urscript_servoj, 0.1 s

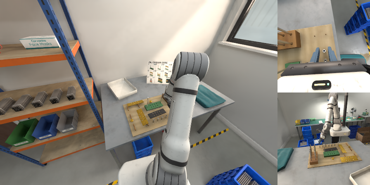R joints 27 29 122 -64 28 -63, 457 -304 918, 3 -49 -87, -100 -7 0, 28. Torso joints 518. Base. Camera 7 131 1559, 75 -17 -64, -22 -98 0
servoj([0.4647, 0.5042, 2.1376, -1.1212, 0.4871, -1.0967])
rq_move(190)
set_torso([0.518])
set_base([0.000, 0.000, 0.0000])

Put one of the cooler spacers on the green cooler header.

servoj([0.4666, 0.5370, 2.1655, -1.3242, 0.4428, -0.9390])
set_base([0.000, 0.000, 0.0001])
